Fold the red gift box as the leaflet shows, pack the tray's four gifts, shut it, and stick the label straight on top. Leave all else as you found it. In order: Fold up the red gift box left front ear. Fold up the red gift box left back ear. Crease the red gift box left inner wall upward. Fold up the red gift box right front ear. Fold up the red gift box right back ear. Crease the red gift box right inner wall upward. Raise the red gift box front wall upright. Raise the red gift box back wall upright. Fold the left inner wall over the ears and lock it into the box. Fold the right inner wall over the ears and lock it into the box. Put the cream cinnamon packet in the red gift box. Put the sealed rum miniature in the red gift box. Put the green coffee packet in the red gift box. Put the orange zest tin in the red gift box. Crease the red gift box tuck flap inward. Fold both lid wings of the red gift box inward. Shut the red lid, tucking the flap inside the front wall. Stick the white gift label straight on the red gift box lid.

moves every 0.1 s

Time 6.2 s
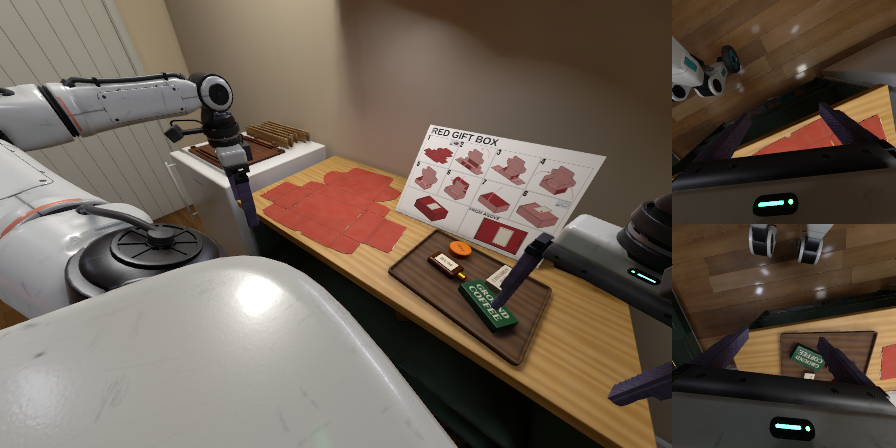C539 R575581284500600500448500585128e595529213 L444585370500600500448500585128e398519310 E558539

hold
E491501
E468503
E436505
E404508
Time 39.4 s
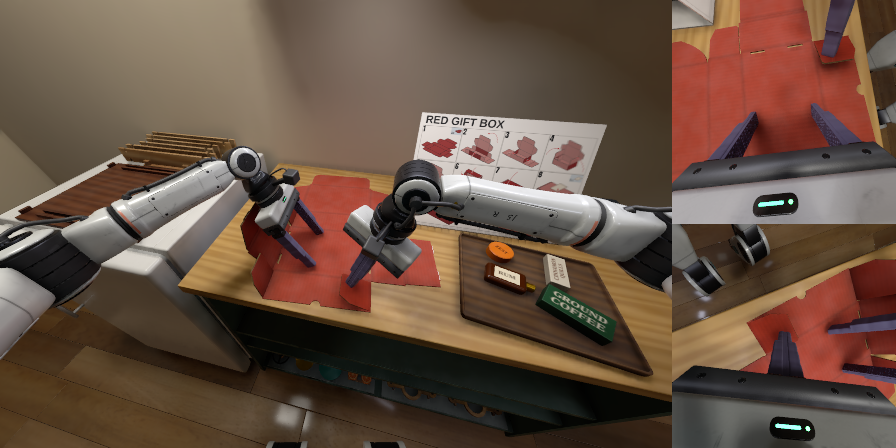C543 R510610318470595504430475567000e601550290 L489613346550586493486500401099e408560292 E500543

R509478499499500492500
R521471498498501488500
R532473497498500486500
R536481497498500486500
R536489496498500488500
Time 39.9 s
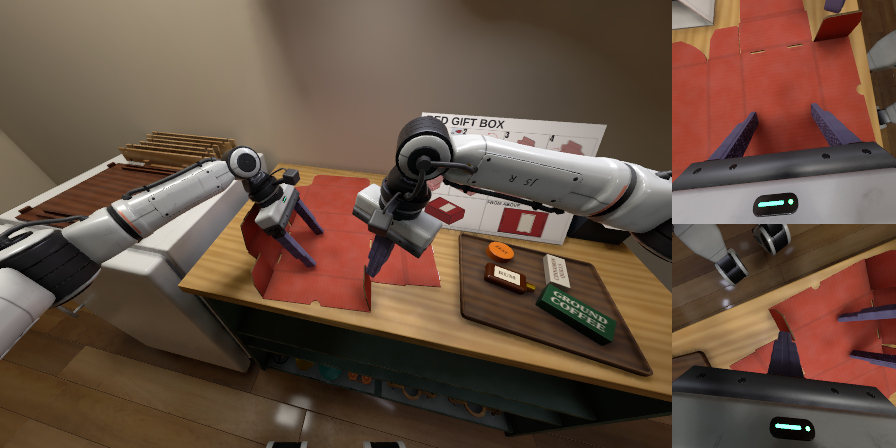C543 R522597316491600502427492568000e599540292 L489613346550586493486500401099e409560292 E500543

R529494497498500491500e507488496 Le500504499
R521496501499500494500
R516501512
R514508525500500498500
R516513536501500499500
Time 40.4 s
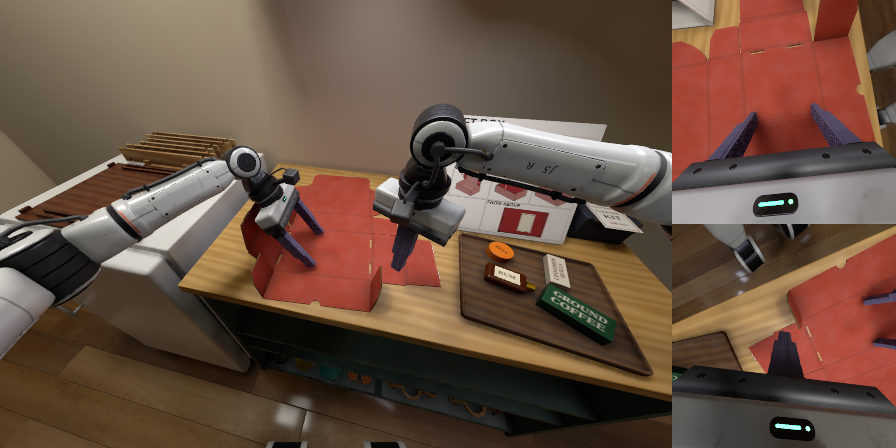C543 R534596320501600501427500568000e602537290 L489613346550586493486500401099e408560292 E500543

R518515543502500499500
R519516545502500498500
R519516545502500498500
R518516545502500499500
R519516545502500499500
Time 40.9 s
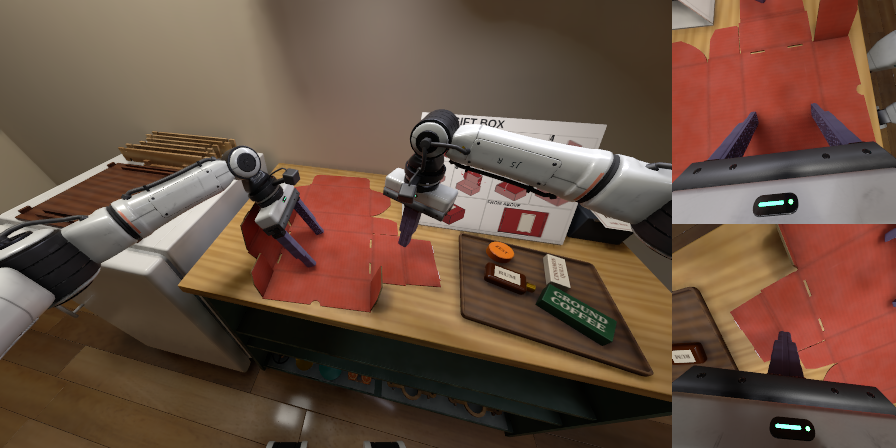C543 R545604344503600503427500568000e599540292 L489613346550586493486500401099e408559292 E500543

R519516545503500498500
R517517543
R511519532502500499500
R504520519
R494513510
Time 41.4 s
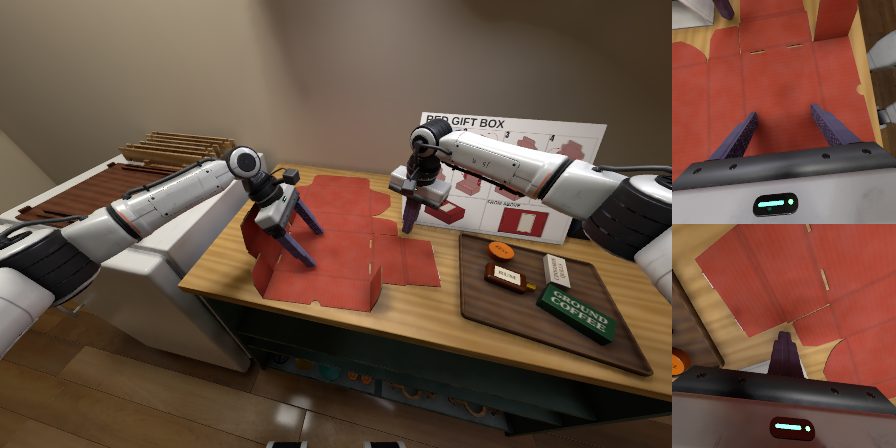C543 R552614362505600505427500568000e590544296 L489613346550586493486500401099e408559292 E500543

R489504505
R490500503
R494499502501500500500
R494495502
R494492501
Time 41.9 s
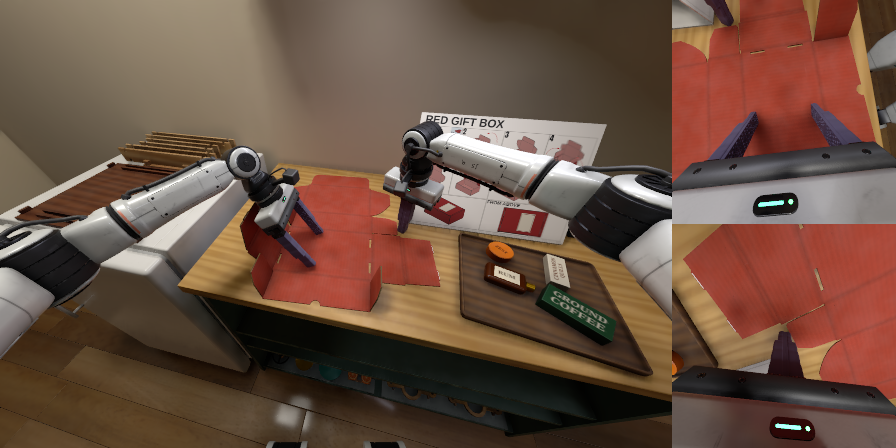C543 R549614363507600506427501568000e587543297 L489613346550586493487500401099e408559292 E500543

R495494501
hold
hold
R493495501
R491490501
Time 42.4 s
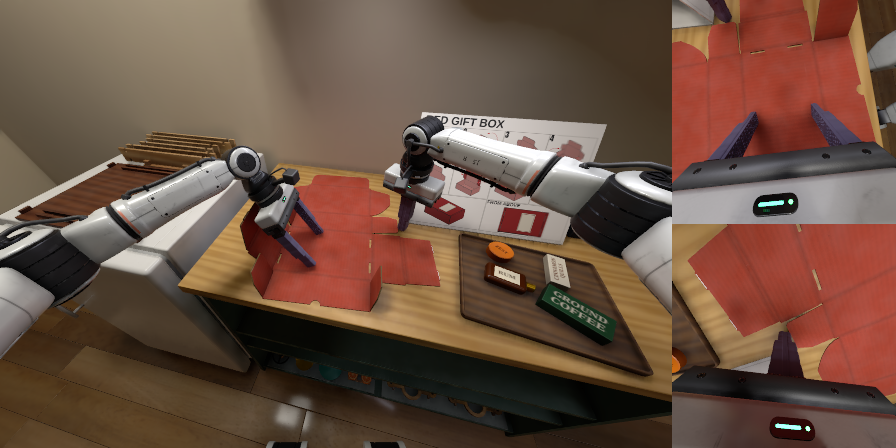C543 R549611363507600506427501568000e587542297 L489613346550586493487500401099e408559292 E500543

R489487501
R488486502
R485484502
R481483502
R476485503500499504500
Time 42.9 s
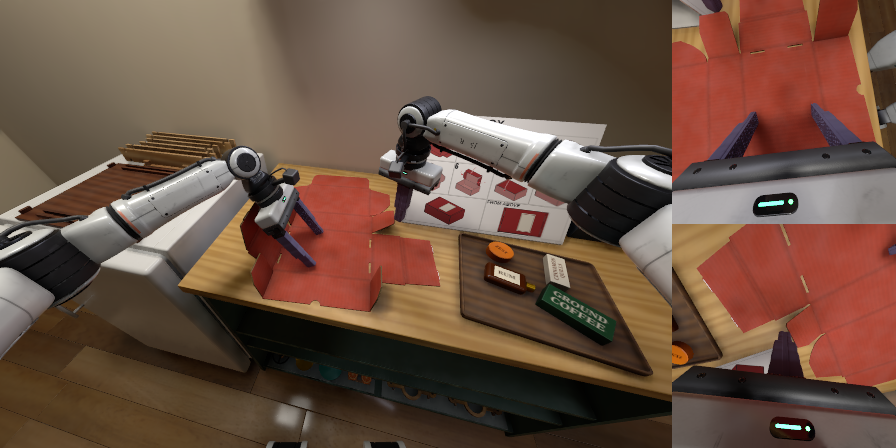C543 R545602364507600507427500568000e583538299 L489613346550586493487500401099e408559292 E500543

R470489504500499506500
R465497504501499510500
R464502505502499512500
R465509506502499513500
R466515506501499514500
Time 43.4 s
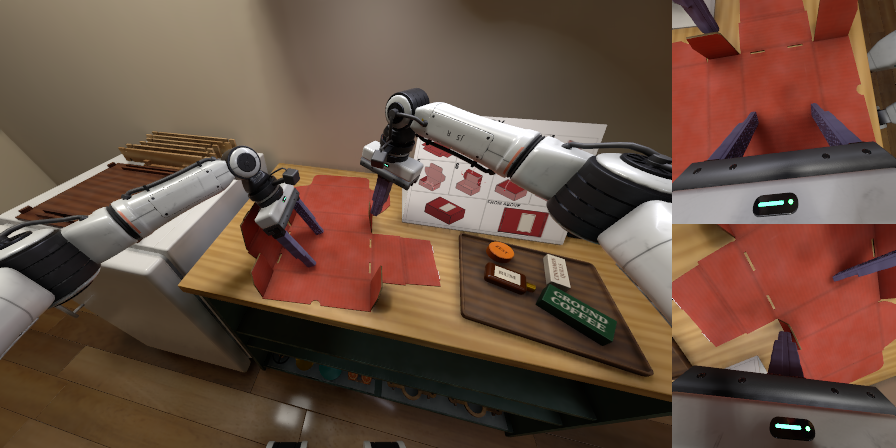C543 R527600366489599509427486567000e578539300 L489613346550586493487500401099e408559292 E500543

R472520505501499513500
R479522504502499511500
R486520502501499508500
R492513501500500505500
R500495501500501499500
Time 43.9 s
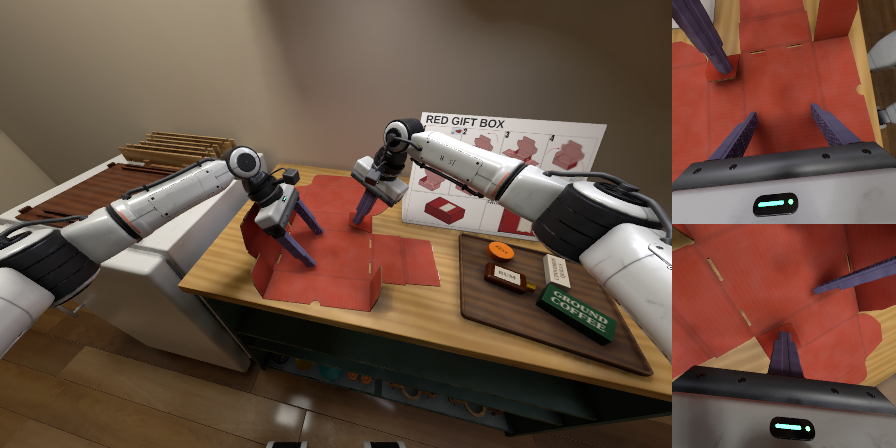C543 R517610368472595511430472566000e579548299 L489613346550586493487500401099e408559292 E500543

R509477500499501493500
R521471498498500488500
R532474497498501486500
R537482496498501486500
R537490496498501488500
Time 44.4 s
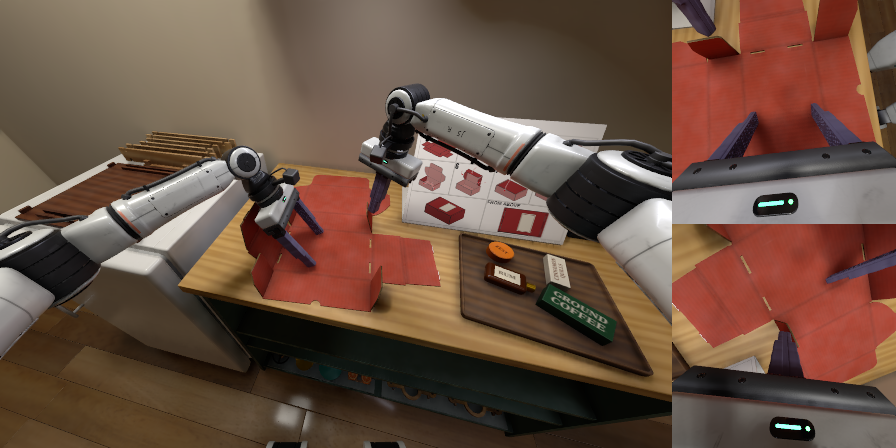C543 R529597366492599509427488567000e579537300 L489613346550586493487500401099e408559292 E500543

R529494497498501491500
R522496497499500494500
R521502490499500497500
R525511481498500499500
R531517474497500499500
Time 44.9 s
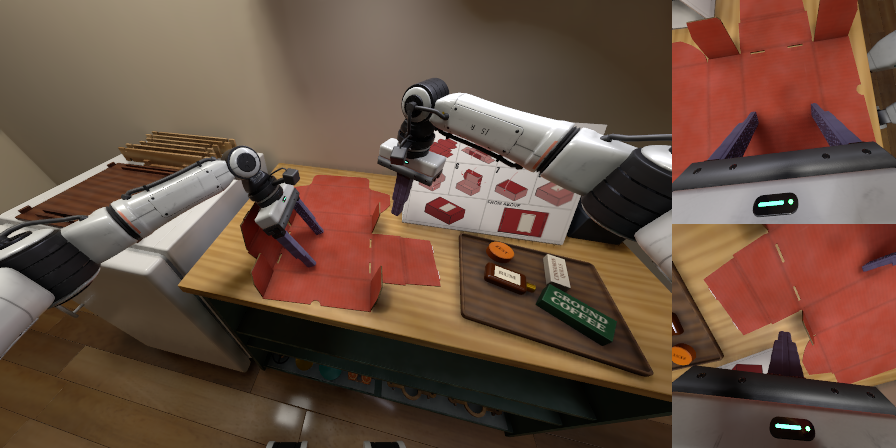C543 R543597360502600506426497568000e588536297 L489613346550586493487500401099e408559292 E500543

R535519470497500499500
R536520468497500499500
R537520467497500499500
R537520467497500499500
R534520470496500499500
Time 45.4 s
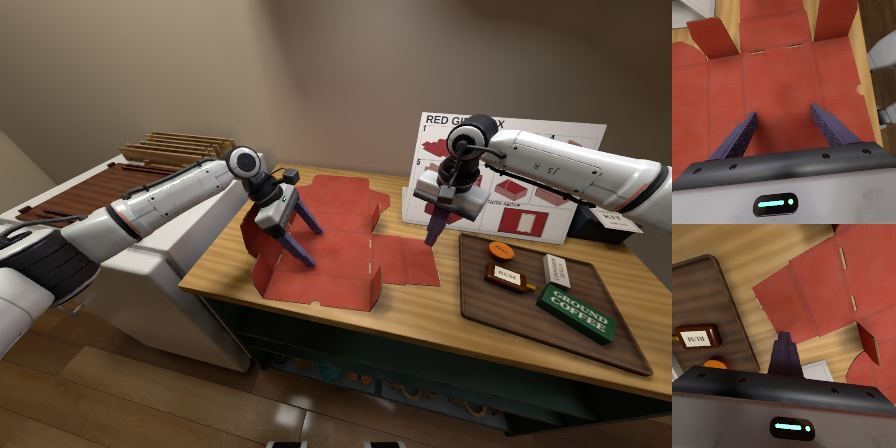C543 R563607342504600503426501568000e610541284 L489613346550586493487500401099e408559292 E500543

R524521478
R512521487
R499514495
R491505501
R490500503
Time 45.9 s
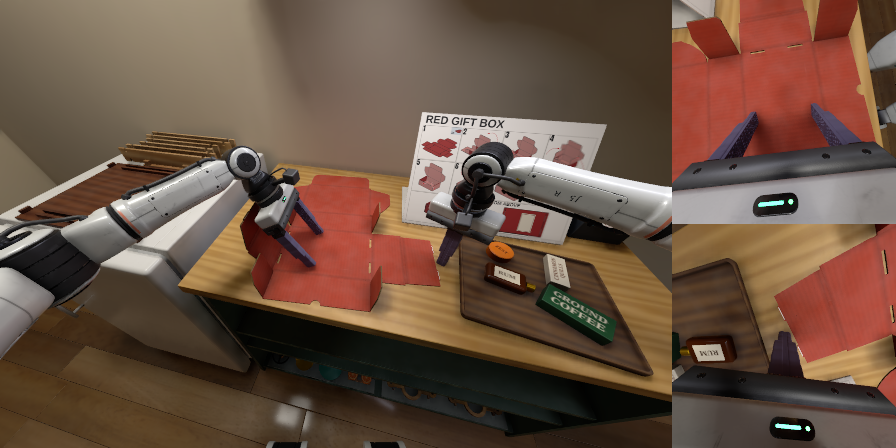C543 R568615335504600500426503568000e615544280 L489613346550586493487500401099e408559292 E500543

R494498502
R495494502
R495492502500500501500
R495494502
hold
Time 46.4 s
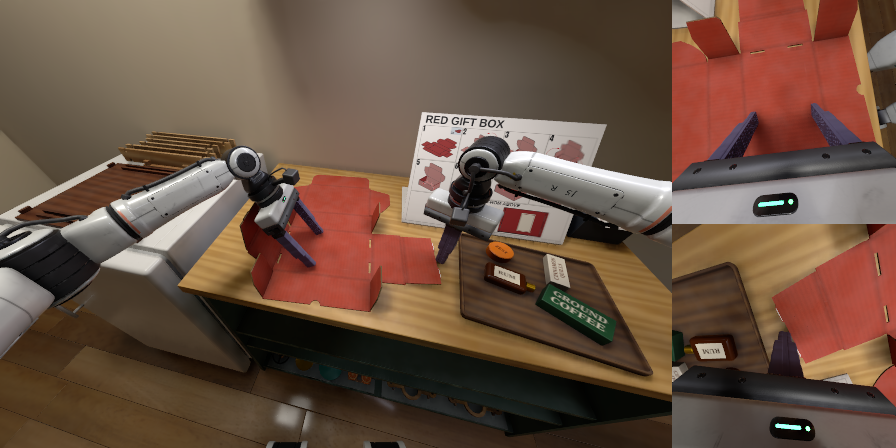C543 R567612335505600500427504568000e614543281 L489613346550586493487500401099e408559292 E500543

hold
hold
R492493502
R489486503
R485481503e494490506
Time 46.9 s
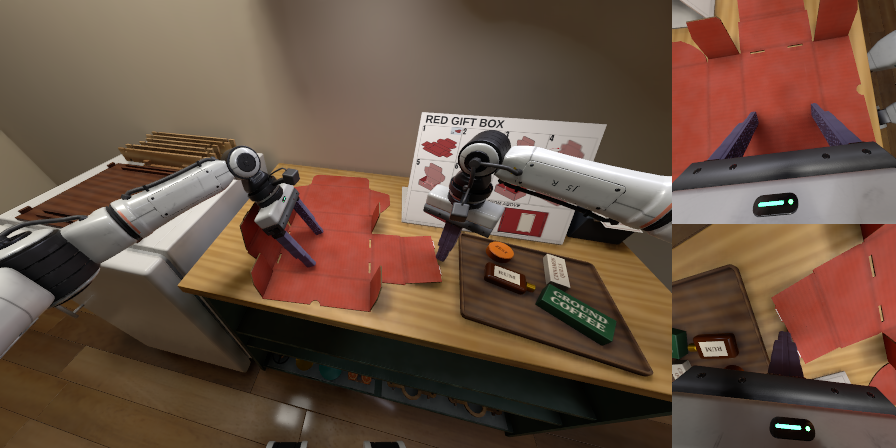C543 R566609335506600499427505568000e613542282 L489613346550586493487500401099e408559292 E500543

R482479504e493487507
R478480504500499503500e491491508 Le499501499
R475483505500500504500
R475490504501500505500
R478498504
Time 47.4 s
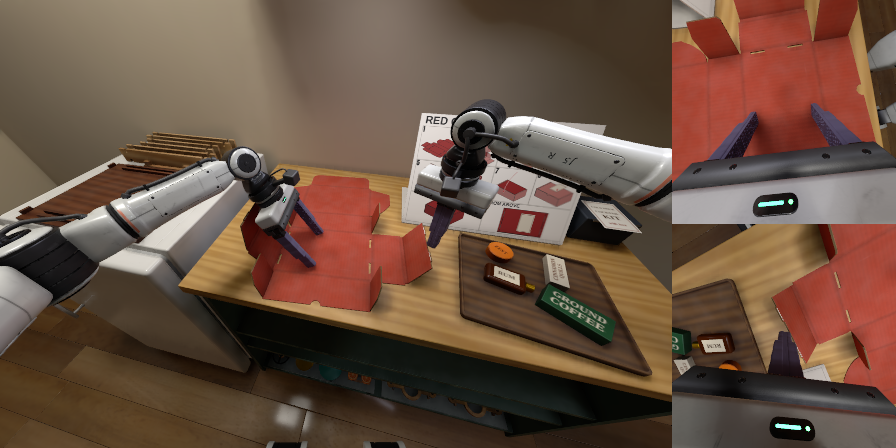C543 R557599337503600500427502568000e609538286 L489613346550586493487500401099e408559292 E500543

R485505503500500503500
R490506503500500503500
R489497503500500504500
R484485503501500505500
R481478504501500505500
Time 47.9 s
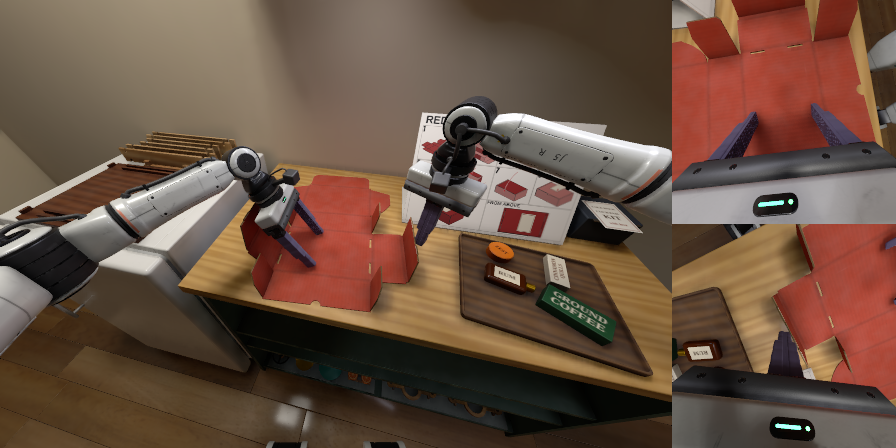C543 R550597338496600501427497568000e607538287 L489613346550586493487500401099e408559292 E500543

R479478504501501506500
R469481504500506509500
R459485505500511511500
R453493505499513512500
R452502505499513512500
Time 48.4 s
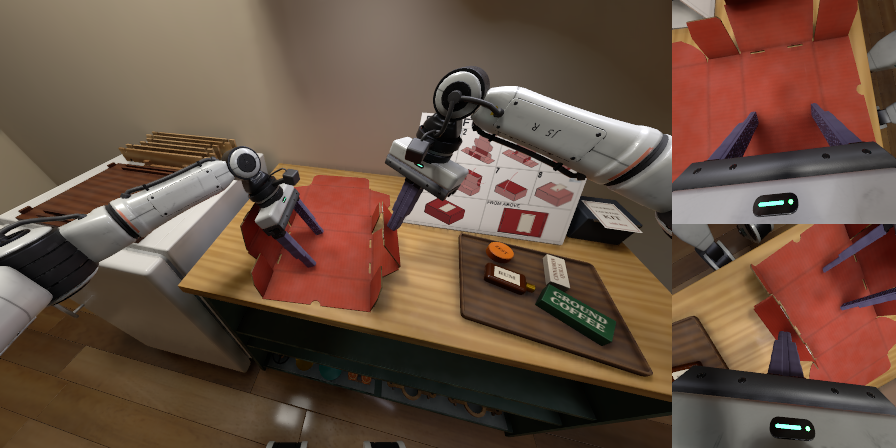C543 R534587339482598503436486576000e601536291 L489613346550586493487500401099e408559292 E500543

R452512505498513512500
R455519505497513512500
R462526504497513511500
R469529503496513510500
R479527500495512507500
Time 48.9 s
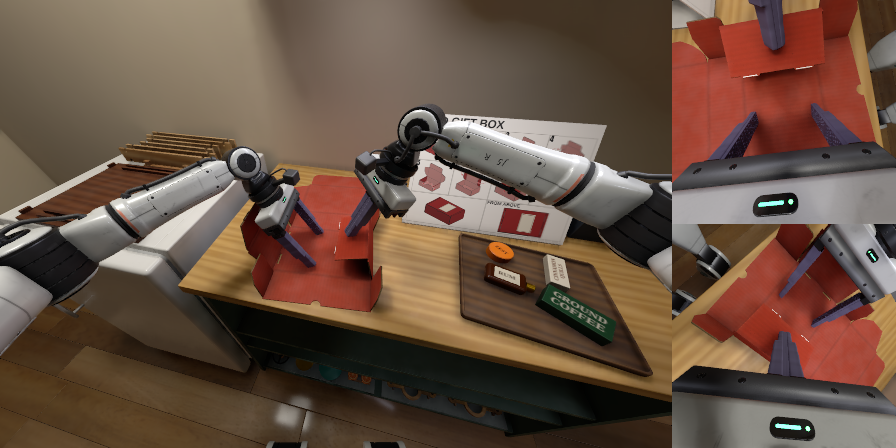C543 R508597342461592506464479591000e594546294 L489613346550586493487500401099e408559292 E500543

R489518499494512504500
R504493497494512498500e500491501
R517470496493513493500e501475502
R526460495493513490500e503468501
R532462495494513489500
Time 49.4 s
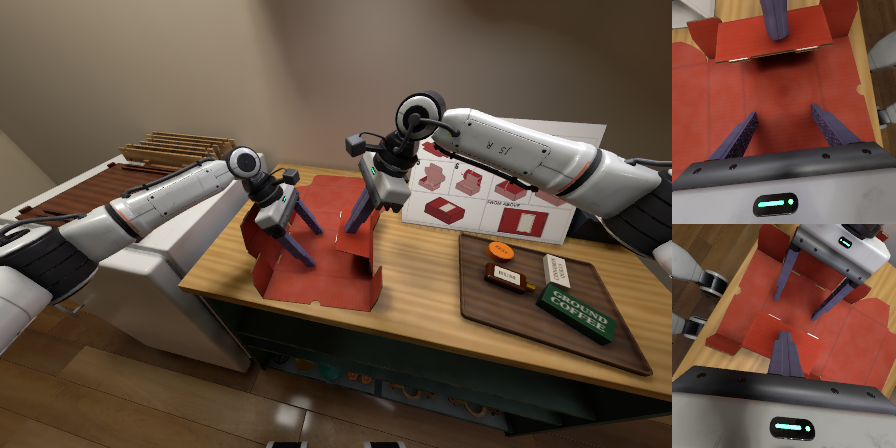C543 R511589340467594505486490598000e594539295 L489613346550586493487500401099e408559292 E500543

R537467495495512488500
R541473495495511488500
R542477495495511488500
R539481495496510489500
R523489497498506493500
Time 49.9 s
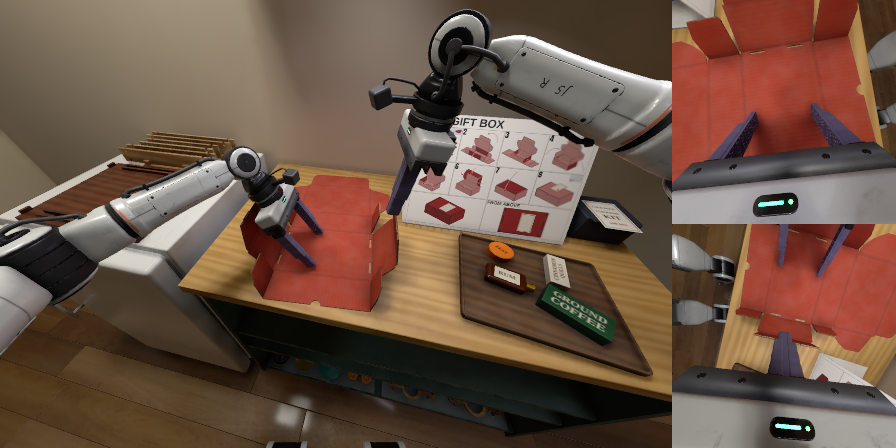C543 R532574337489599502506499600000e598527292 L489613346550586493487500401099e408559292 E500543

R508498500499502497500
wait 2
R500501501
hold
R500501502
R500502502
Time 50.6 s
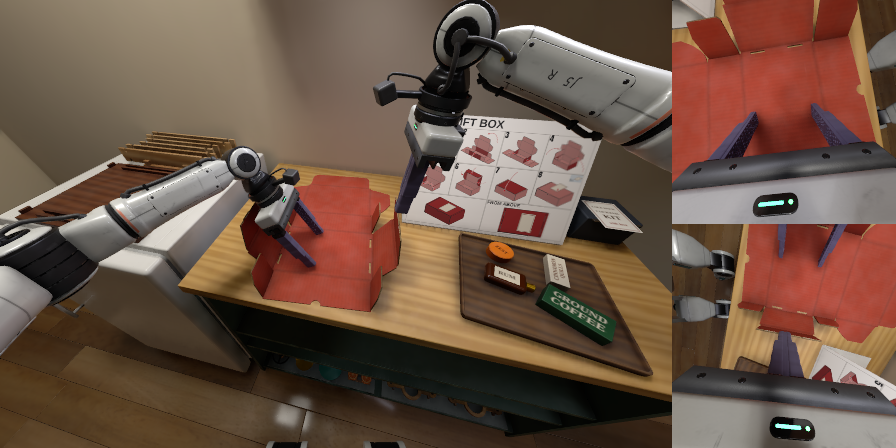C543 R535573336491600501508499600000e598526292 L489613346550586493487500401099e408559292 E500543

R500502502
hold
hold
R496501485500501499500
R493502467500501498500
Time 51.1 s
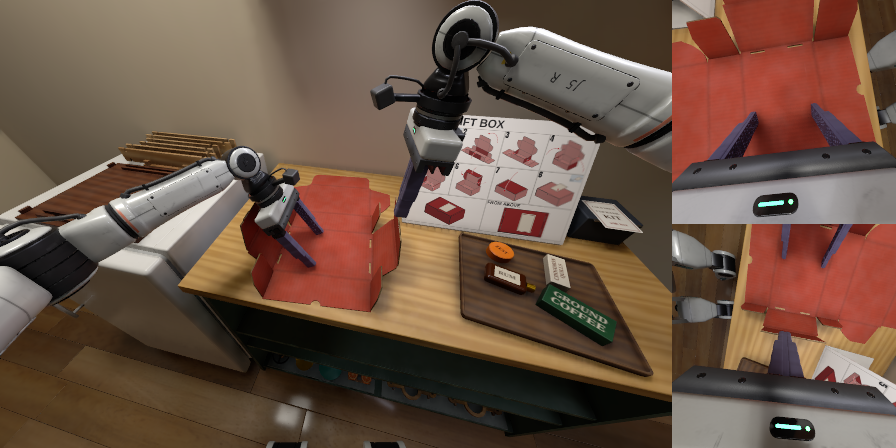C543 R533573332492600502509499600000e598526291 L489613346550586493487500401099e408559292 E500543

R491504455500501497500
R489508451499502497500
R488517451498502497500
R487526454498502497500e500503501
R487534459498502498500e497507503
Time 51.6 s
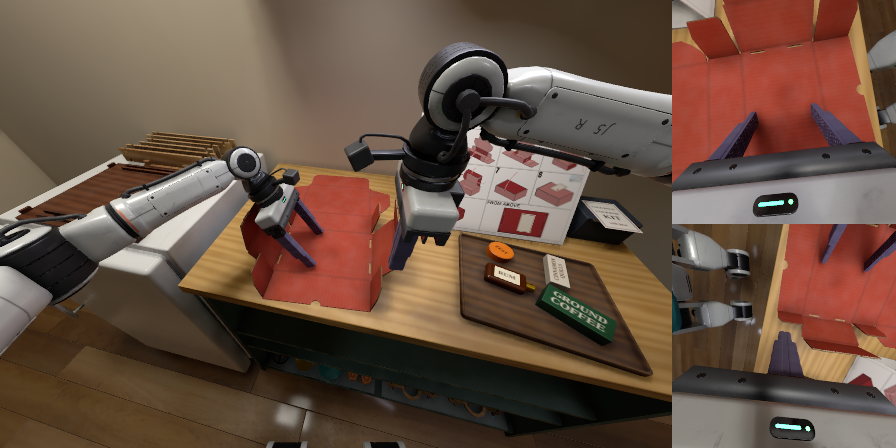C543 R527582306498600501512499599000e601527290 L489613346550586493487500401099e408559292 E500543

R487537466499502498500 L501513498
R489541480 L501517498
R491542493 L501521498
R493540501499500500500 L501522498
R494535506
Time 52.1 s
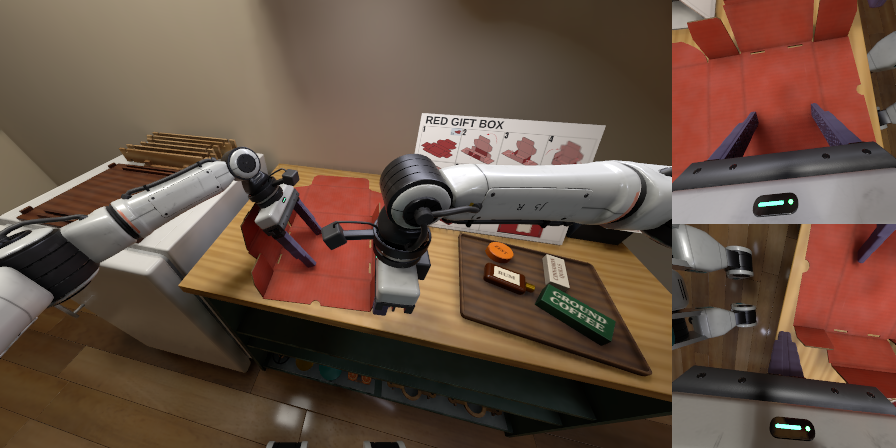C543 R522602298500600501514499599000e597536294 L489613346551586493487500401099e408559293 E500543

R497519511
R500502515
R502491516
R503486516
R502485520500500500500
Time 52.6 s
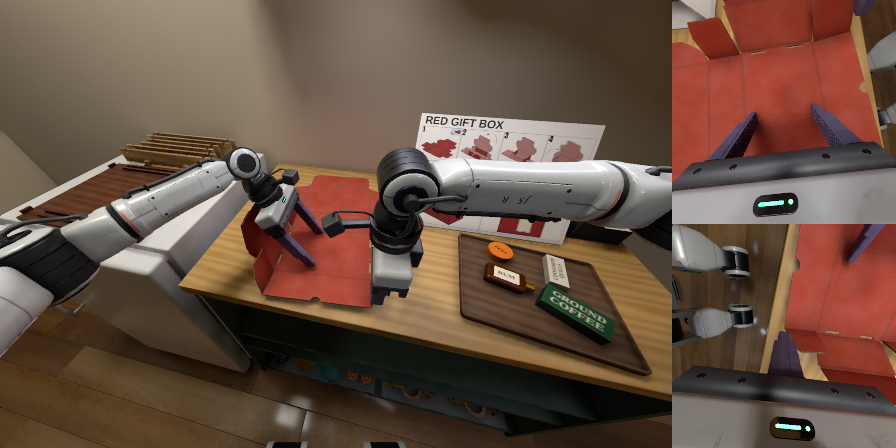C543 R522602305500600500513500599000e596537294 L489613346551586493487500401099e408559293 E500543

R501486525
R500487529
R500490531 L501522497
R500496533
R501501534
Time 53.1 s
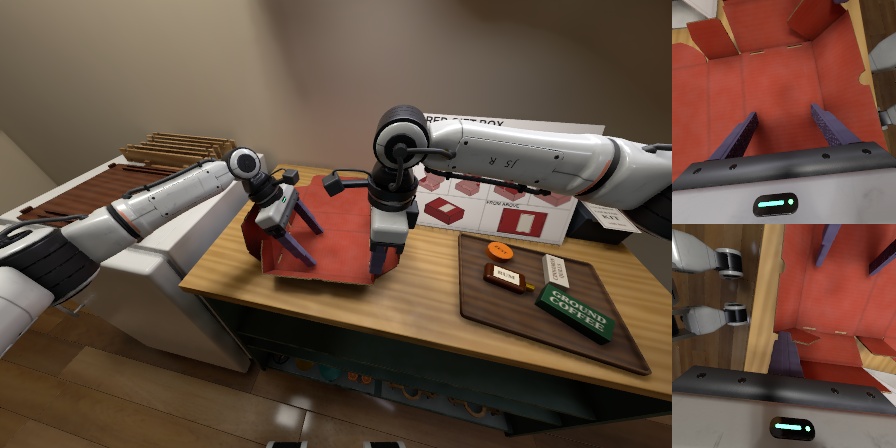C543 R522595318500600499513501599000e593534296 L489613347551586494488500401099e408559293 E500543

R501506532
R501511528
R502513523
R502514517 L501519497
R501512510 L501507497
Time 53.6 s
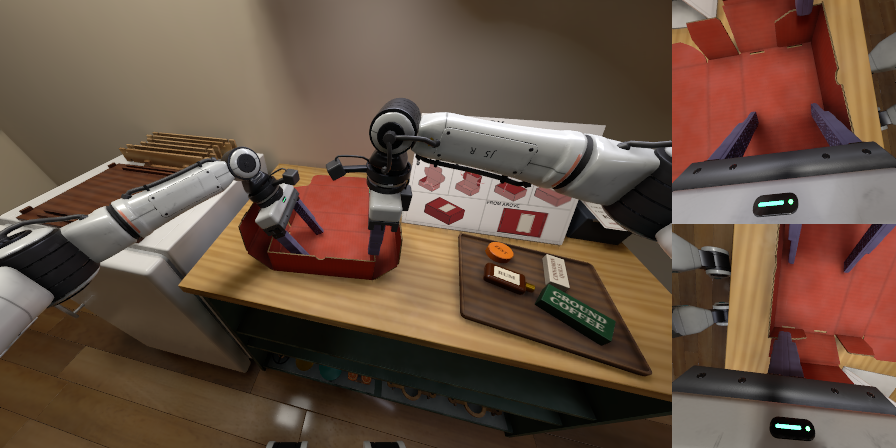C543 R523597329500600501513499599000e590535297 L489613347551586494488500401099e408559293 E500543

L501492497
L501471497
L500452500
L500450499
L502454495499500500500e500476505
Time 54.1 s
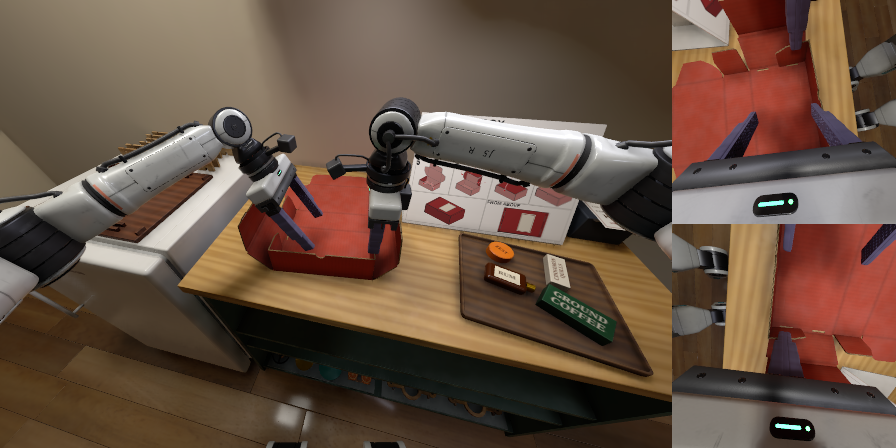C543 R523597330500600501513499599000e590534296 L490593345550587494487500401099e408552294 E500543

L508470478495500501500
L512490464492501502500
L510514468493501502500
L507533481495500501500
L503543494
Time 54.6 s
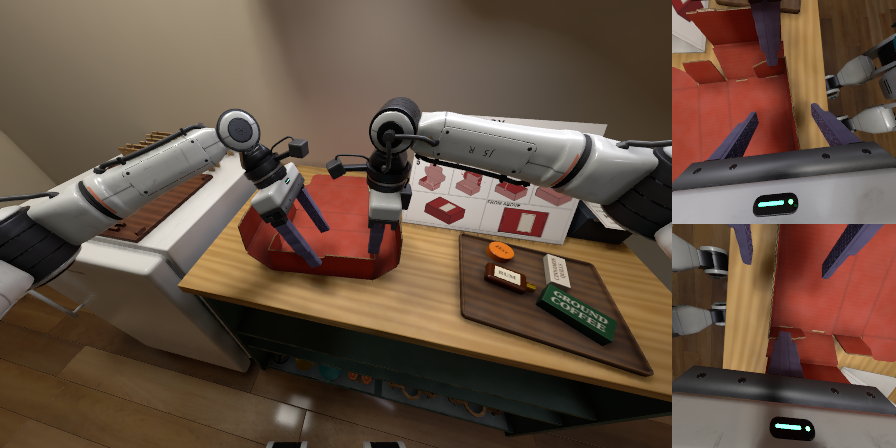C543 R523597330500600501513499599000e590534296 L494597331547587485487490401099e407551293 E500543

L501543503
L501535510
L502524515
L502519511
L501520504
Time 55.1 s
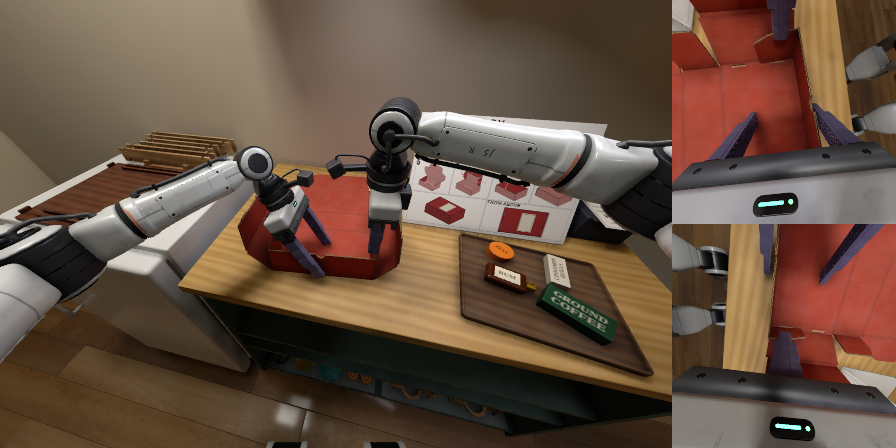C543 R523597330500600501513499599000e590534296 L495611336548587485487490401098e410559293 E500544

L500519501e501505499
L500524500e502506499
L500524500
hold
hold
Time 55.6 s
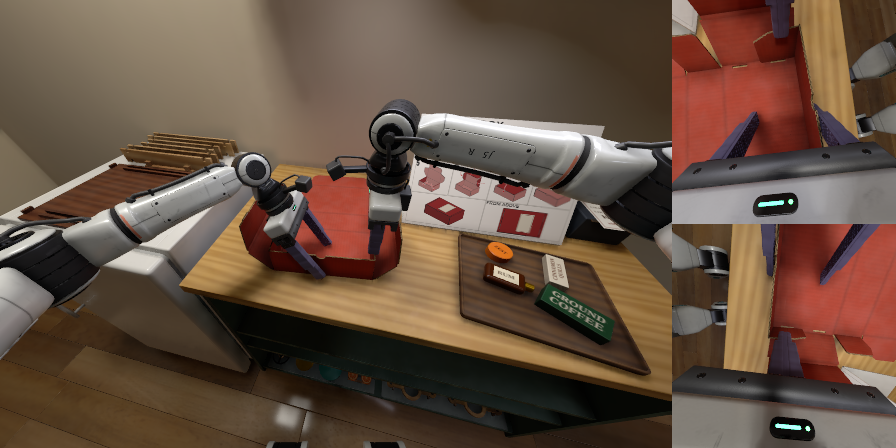C543 R523597330500600501513499599000e590535297 L495612337549586489487495401096e408560293 E500543

R500507501499500500516 L500523501494500503494
R500503502
R503490509
R506479520500501500500
R509480538504501500500 L499522496
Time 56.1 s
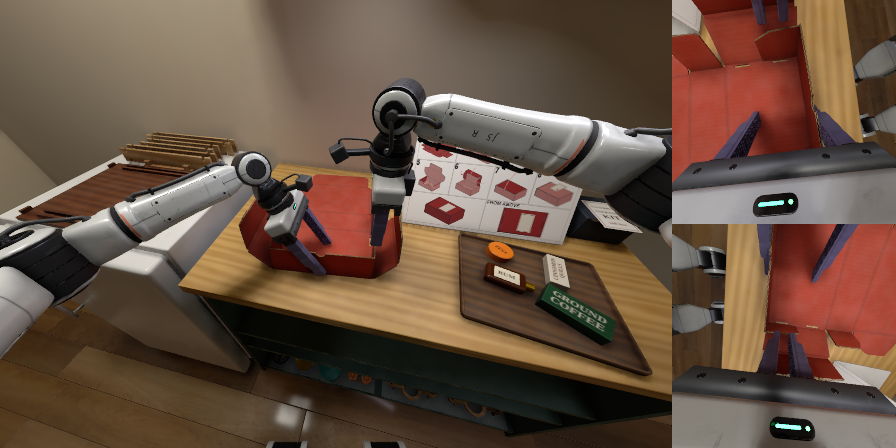C543 R524592334500600501514499599016e589532297 L495612338549587490487496401089e408559293 E500544

R512491552508500499500
R513498559510500499500
R513500560510500499500
R514501561511500498500
R514501561511500498500
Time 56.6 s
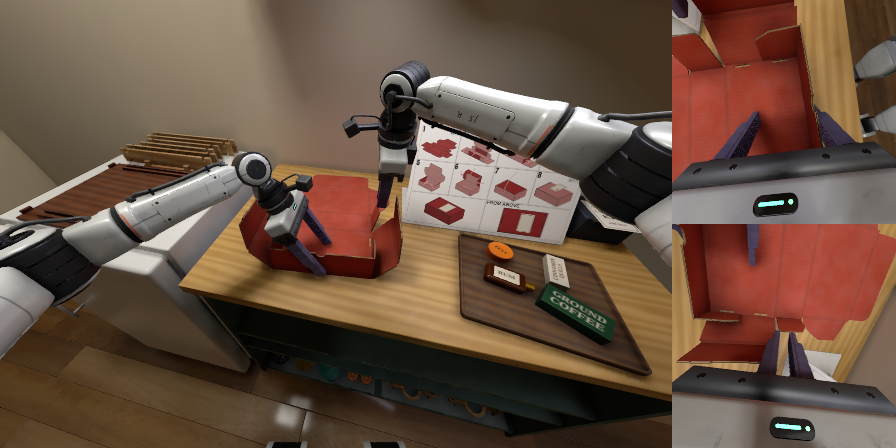C543 R532588366503598520514480597016e582530299 L495612338549587491487496401089e409559293 E500543

R512502560511500499500
R511506557510500499500
R505521539505500499500
R497536519499500500500
R493542508496500500500
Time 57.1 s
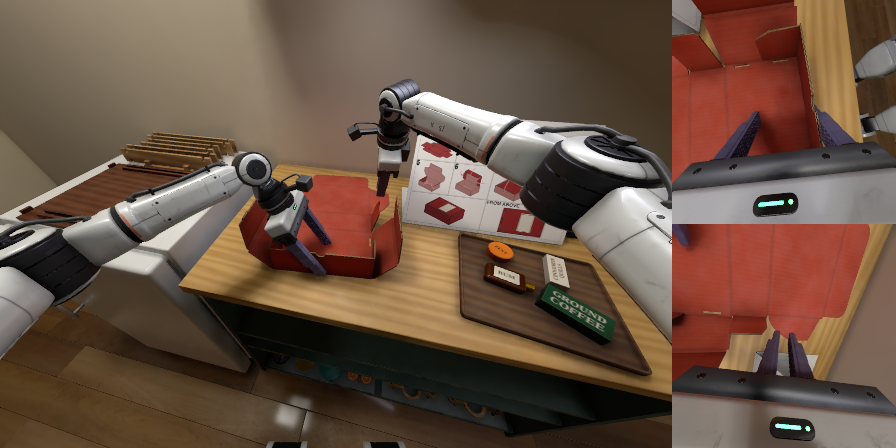C543 R534598386504596527514473595016e569535302 L495612338549587491487496401089e409559293 E500543

R493537502496500500500
R495522497
R497507493
R499497491502500500500
R499493490502500500500
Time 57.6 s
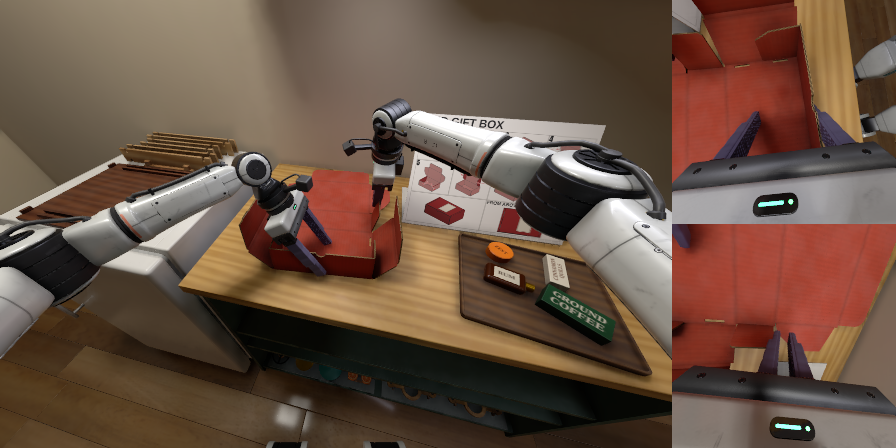C543 R533603382504596527514472595015e569539302 L495612338549587491488496401089e409559293 E500543

R498492487502500500500
R497491485502499500500
R496490482503499500500
R494490479503500499500
R492492475503500499500
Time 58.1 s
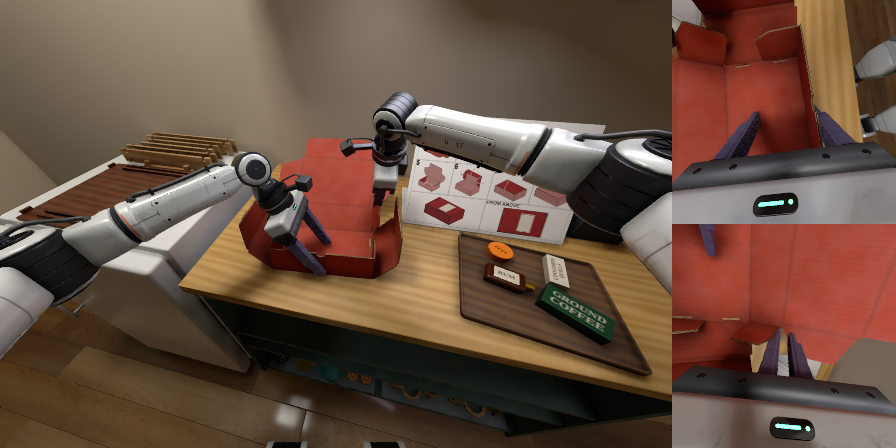C543 R531595374506593536513463592014e581535300 L495612338549587491488496401089e408559293 E500543

R491495473503500500500
R491500471503500500500e515494495
R491505470502500500500e513495495
R493509471500499500500
R495512474
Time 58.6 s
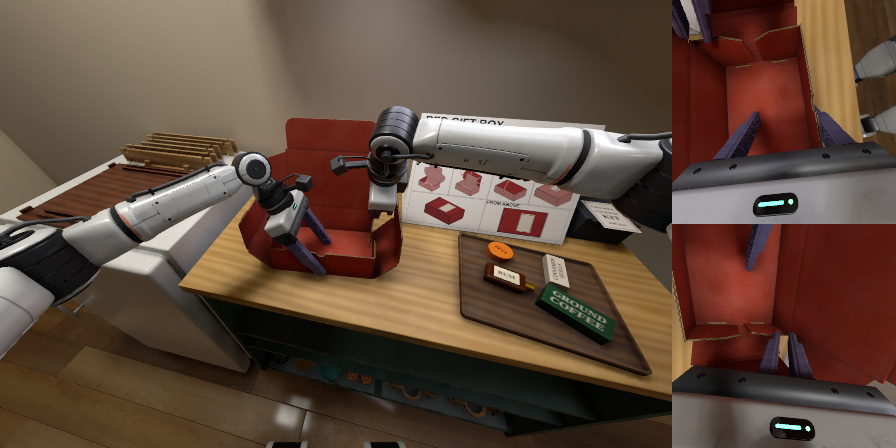C543 R527594359506590543512456589015e590531297 L495612338549587491488496401089e409559293 E500543

R496513478492500501500
R497512479487500502500
R498510479484500502500
R498509479483500502500
R498506482482500502500
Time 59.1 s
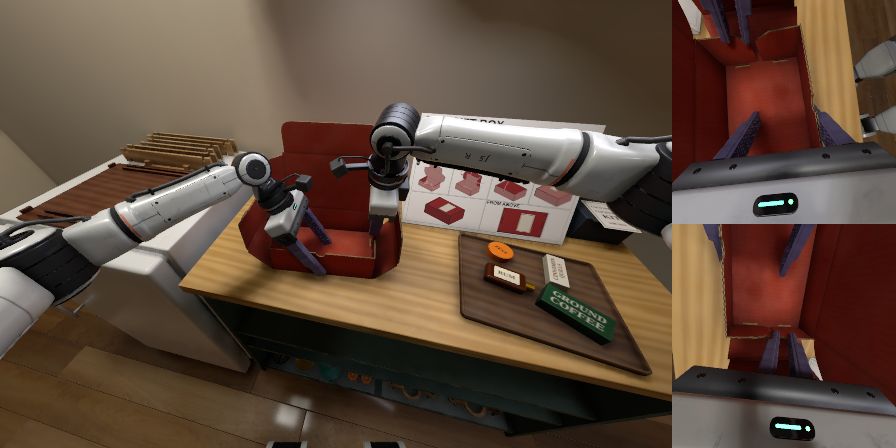C543 R525598347503598521514479597016e590533297 L495612338549587491488496401089e409559293 E500543

R498506483483500502500
R499507488486500502500
R499507494489500501500
R500508498492500501500
R499510499495500501500
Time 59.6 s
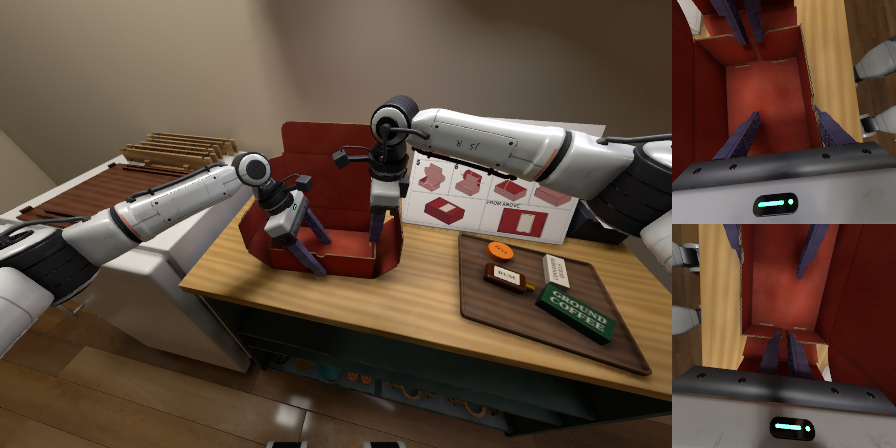C543 R525599343500600503514497599014e586535298 L495612338549587491488496401090e408559293 E500543

R500510499497500500500
hold
hold
L499511494
L498500492
L495486491494501503500
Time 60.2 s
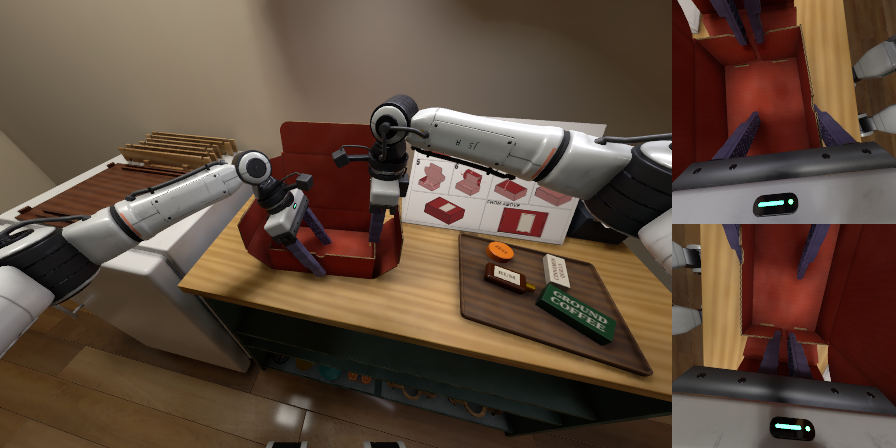C544 R525598342500600501514499599014e586534298 L495612336548587488487494401091e409559292 E500543

L492472494498501503500
L486461502502501505500
L480460506505501507500
L480465507506501506500
L484473505505501505500e494479500
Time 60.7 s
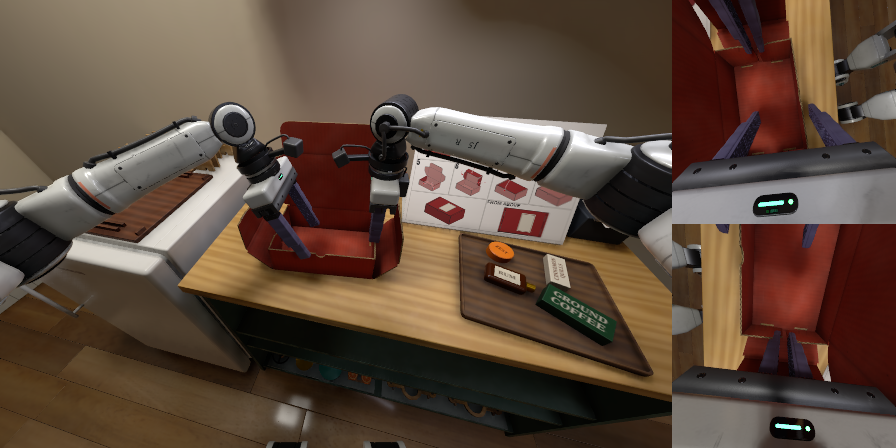C543 R525598342500600501514499599014e586534298 L487593337539592493486498401090e405548293 E500543

L492485503
hold
hold
hold
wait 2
L500502501
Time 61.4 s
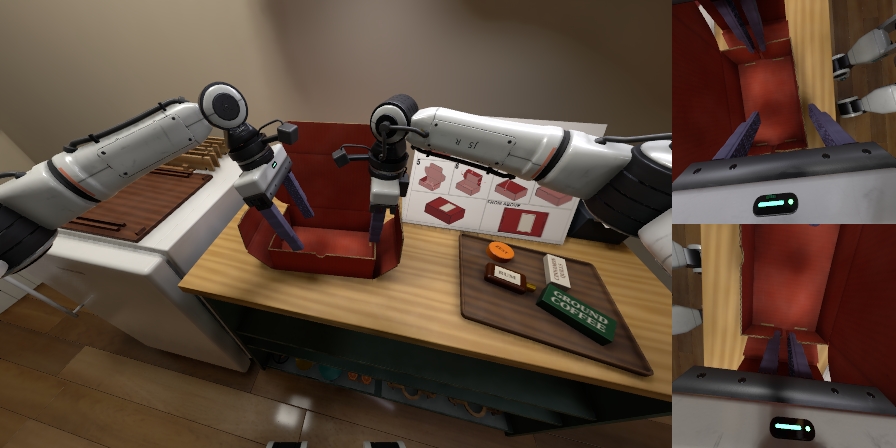C543 R525598342500600501514499599014e586534298 L485589337537593495486500401090e405545293 E500543

hold
L500502502
hold
L500501501
hold
